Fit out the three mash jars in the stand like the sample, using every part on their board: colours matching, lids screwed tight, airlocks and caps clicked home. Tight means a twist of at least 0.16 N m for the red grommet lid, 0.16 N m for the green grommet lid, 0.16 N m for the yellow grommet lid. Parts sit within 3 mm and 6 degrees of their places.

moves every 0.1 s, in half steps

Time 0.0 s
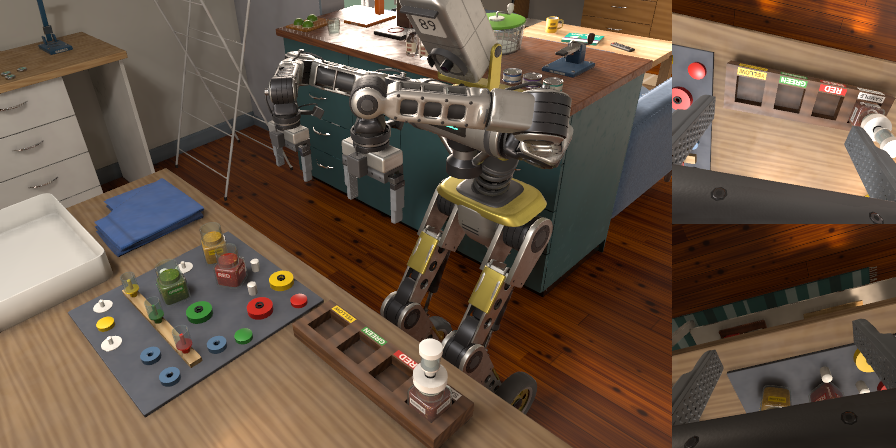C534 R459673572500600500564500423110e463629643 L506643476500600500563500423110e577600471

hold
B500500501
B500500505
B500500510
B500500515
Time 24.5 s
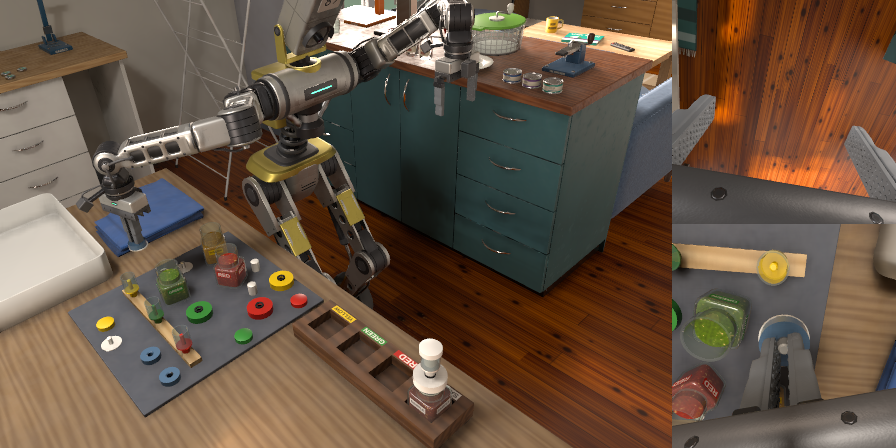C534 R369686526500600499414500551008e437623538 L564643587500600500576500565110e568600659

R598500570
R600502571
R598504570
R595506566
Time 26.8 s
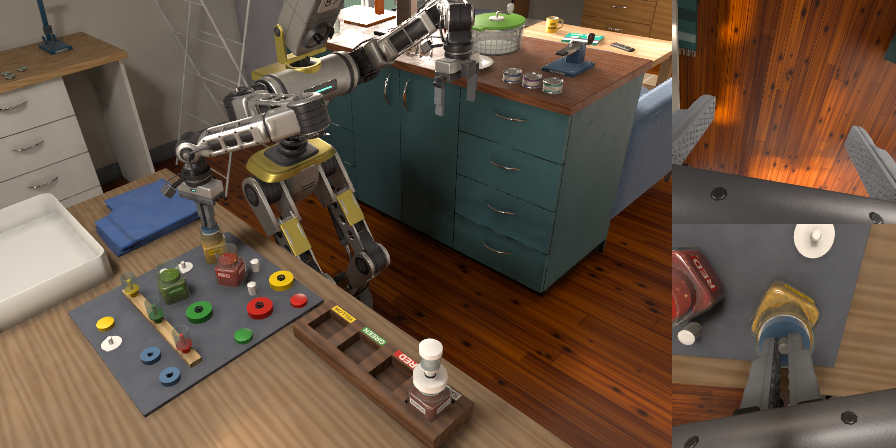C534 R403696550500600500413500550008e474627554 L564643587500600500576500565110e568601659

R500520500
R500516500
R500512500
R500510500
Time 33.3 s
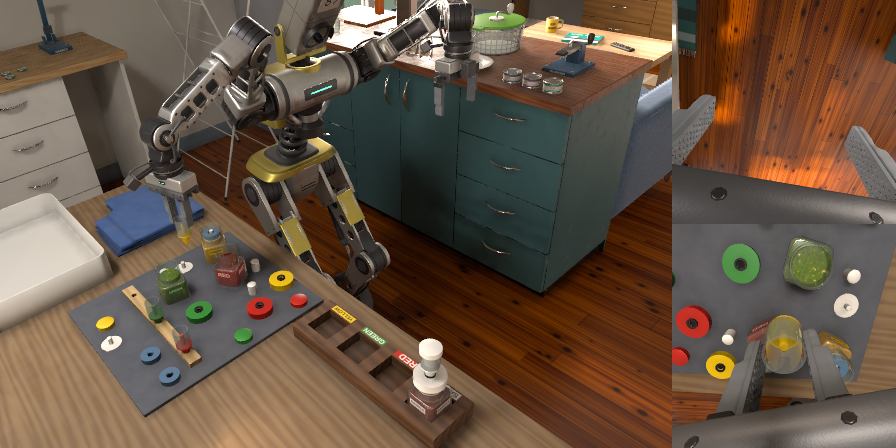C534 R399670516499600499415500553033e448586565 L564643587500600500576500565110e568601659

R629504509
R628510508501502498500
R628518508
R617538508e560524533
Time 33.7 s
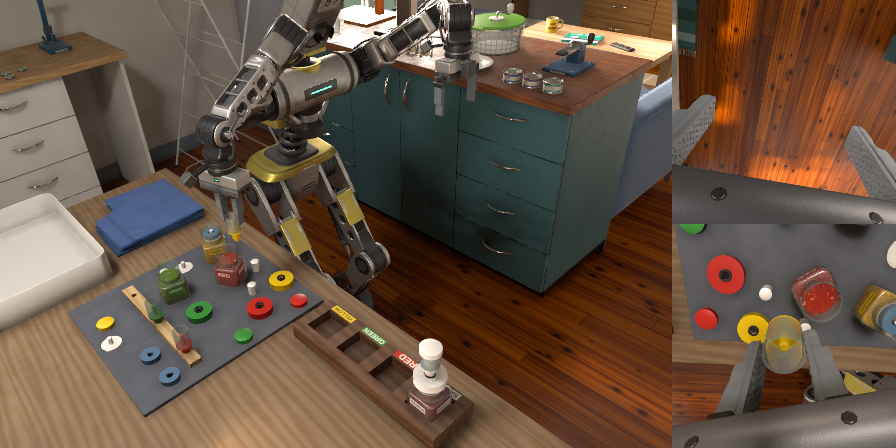C534 R431673518499600500416500554033e466589575 L564643587500600500576500565110e568601659

R600556507e548528519
R575578505501502498500e538536499
R549598504e527542479
R525592502e515536472
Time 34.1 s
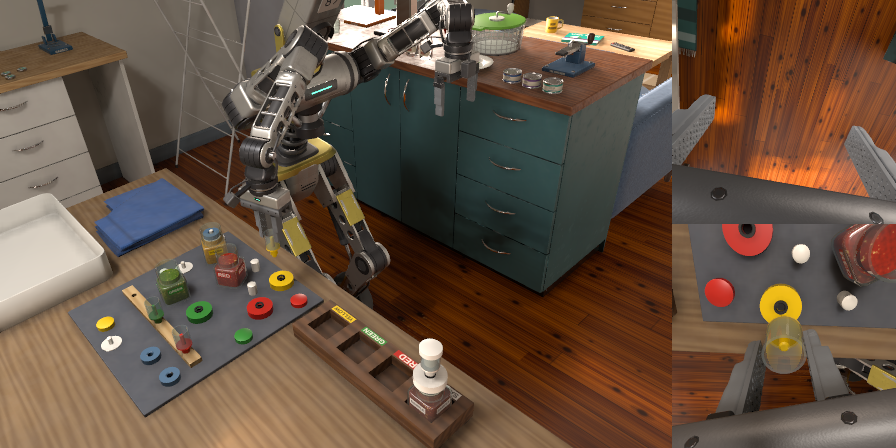C534 R448689519500600500416500554033e475597575 L564643587500600500576500565110e568601659

R507568499e505526474
R500538500e498514484
Re498504495
R500500500
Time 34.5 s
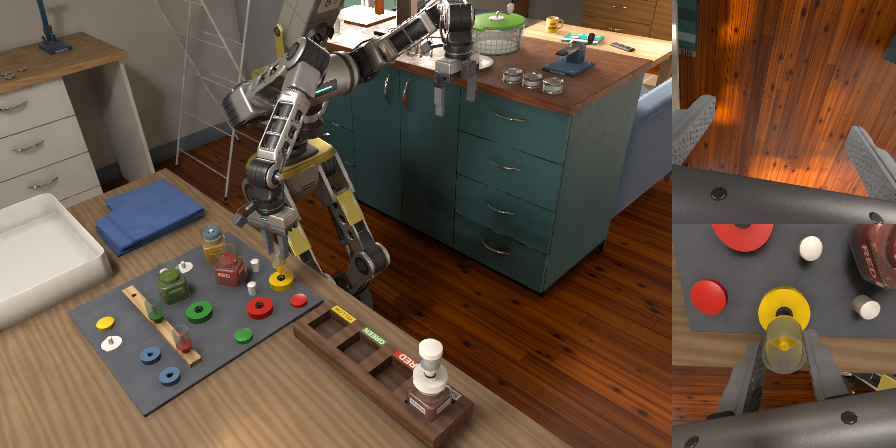C534 R449699519500600500416500554033e475601571 L564643587500600500576500565110e568601659

hold
hold
R498506499
R497516497
R499520497
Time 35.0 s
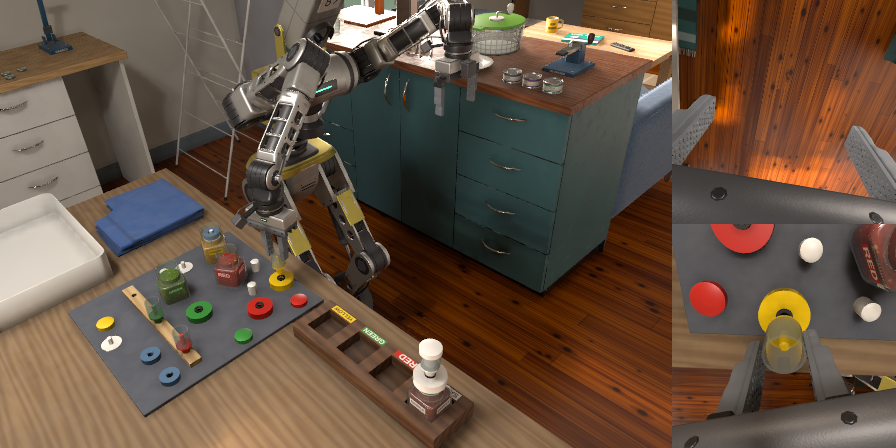C534 R449700519500600500416500554033e475602570 L564643587500600500576500565110e568601659

R500518500
R500514500
R500510500
R500510500
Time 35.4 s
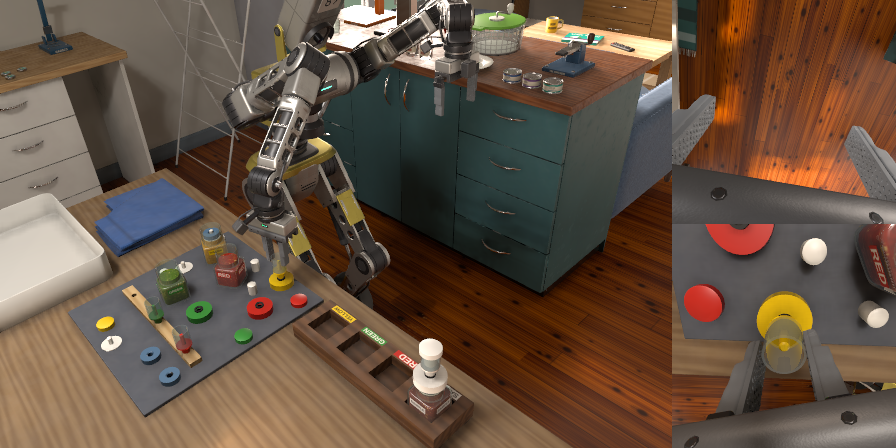C534 R449704519500600500416500554033e475604569 L564643587500600500576500565110e568601659

R500514500
R500518500
R500524500
R500524500
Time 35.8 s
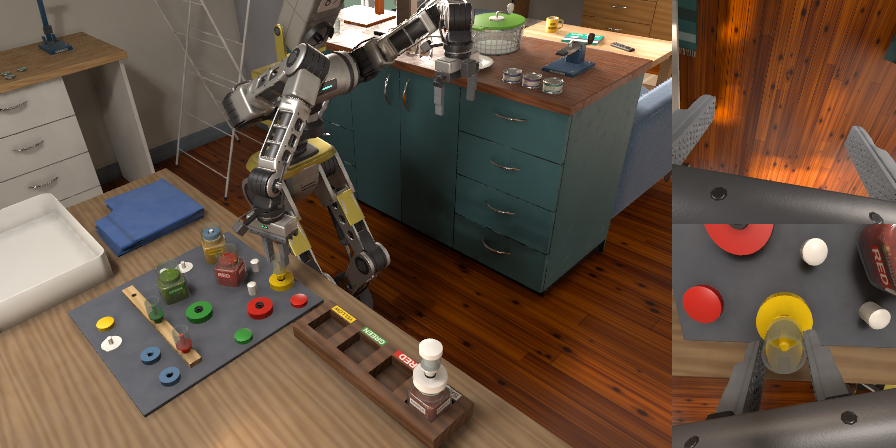C534 R449705519500600499416500555033e475604568 L564643588500600499576500565110e568601659

R500524500
R500518500
R500510500
R500506500
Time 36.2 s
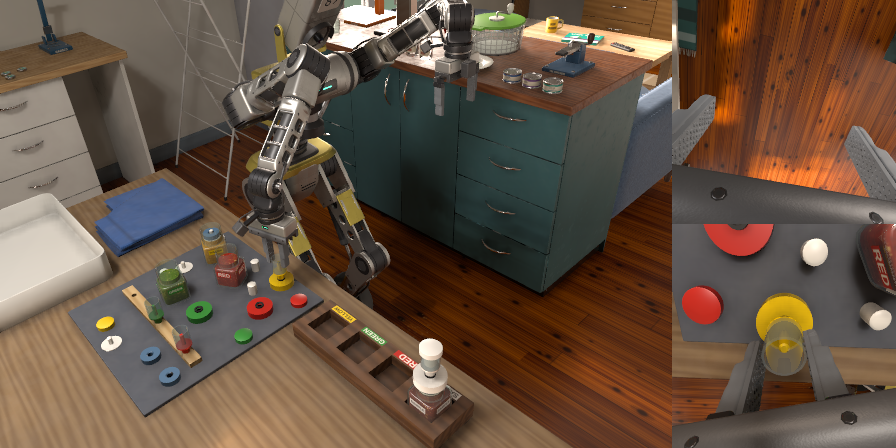C534 R449705519500600499416500555033e475604568 L564643588500600500576500565110e568601659

R500502500500500500513
hold
hold
hold
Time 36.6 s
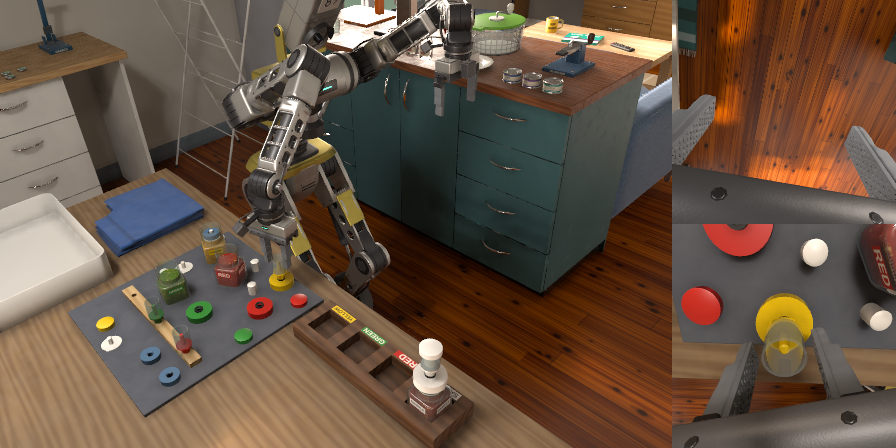C534 R449705519500600499416500555046e475604568 L564643587500600500576500565110e568601659

R500498500
R500488500
R500472500
R490466509
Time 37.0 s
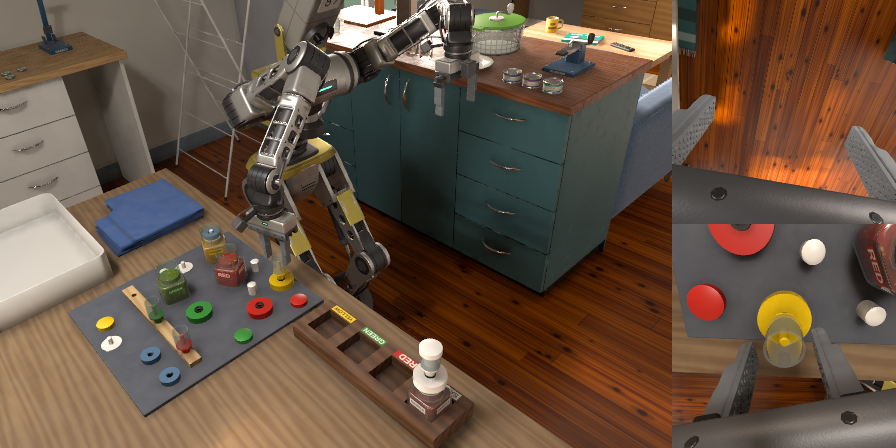C534 R449702519500600499416500555046e475603569 L564643587500600500576500565110e568601659

R475466522500500500489
R454478541
R434492556502498501500e468462503
R431520557
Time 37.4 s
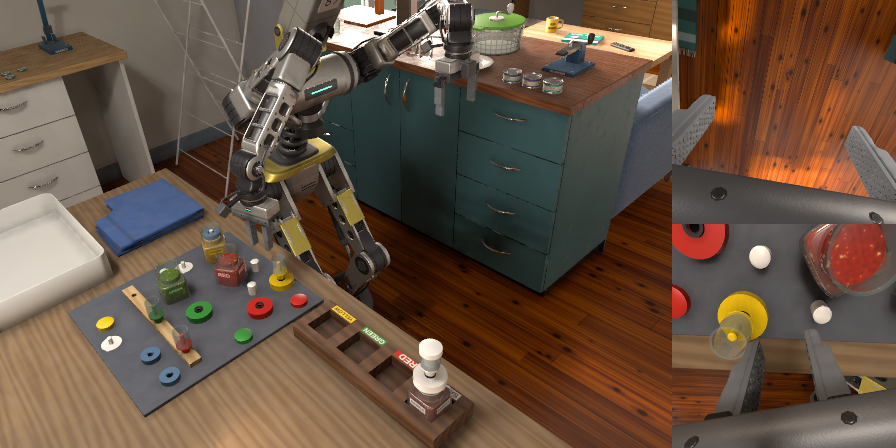C534 R437698528500600500416500554035e471596572 L564643587500600500576500565110e568601659

R444546547500498500500
R465552528
R485544513
R496528505
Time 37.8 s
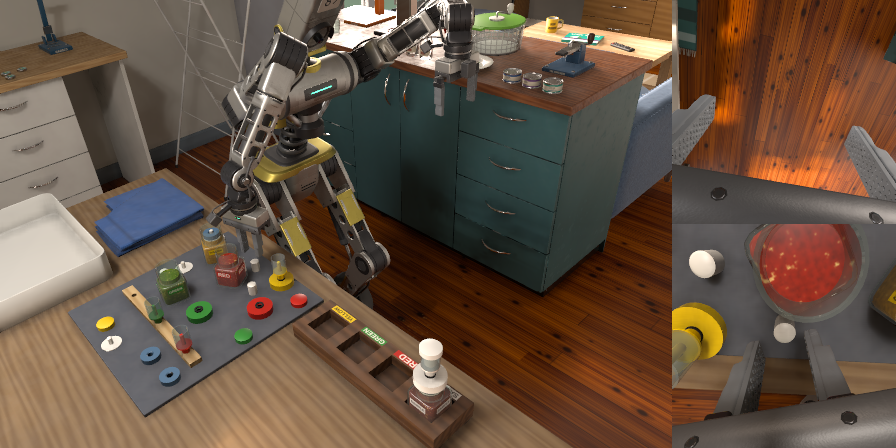C534 R431708534500600500415500553035e464596565 L564643587500600500576500565110e568601659

hold
R501500498500498500500
hold
R500500500
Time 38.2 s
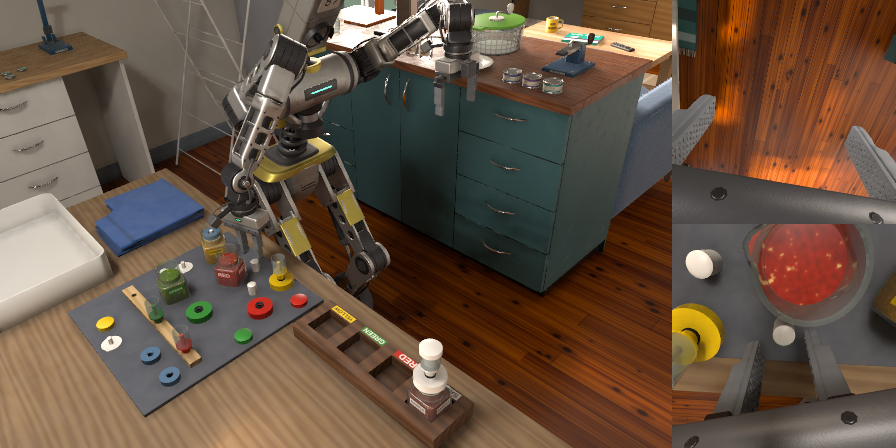C534 R431709534500600500415500553035e463596564 L564643587500600500576500565110e568601659

R502508501
R504520502
R503526499
R500524500
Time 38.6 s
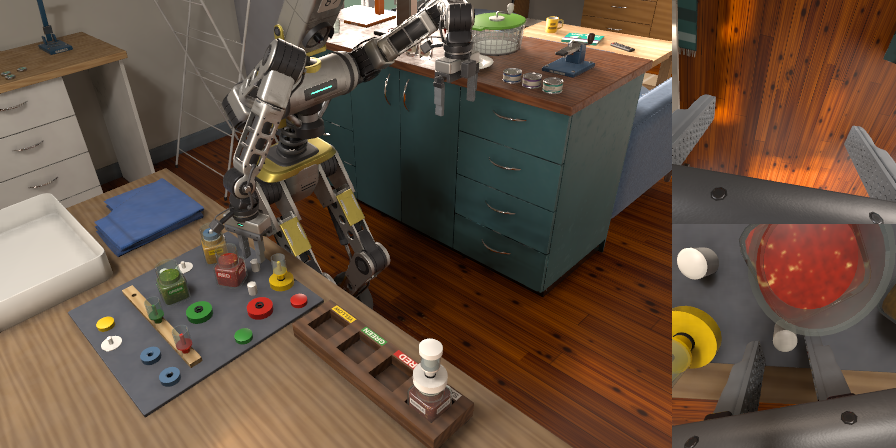C534 R431713534500600500415500553035e463598561 L564643587500600500576500565110e568601659

R500518500
R500512500
R500506500
R500502500
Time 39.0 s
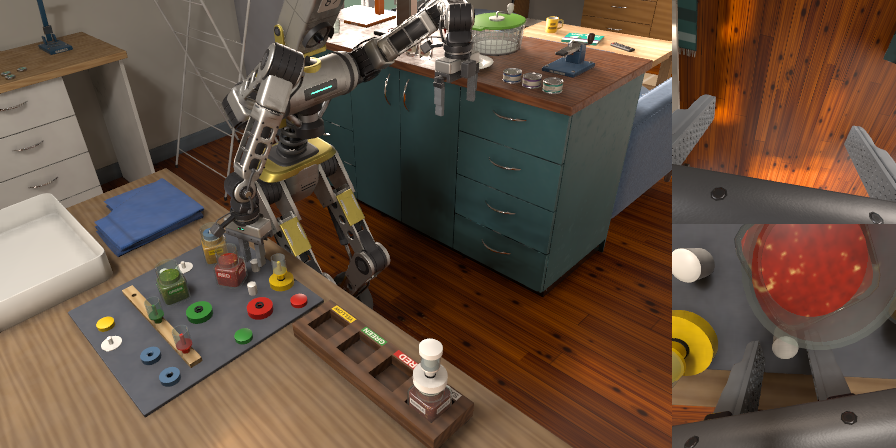C534 R431715534500600500415500553035e462600559 L564643587500600500576500565110e568601659

hold
R500500500500500500480
hold
hold
hold
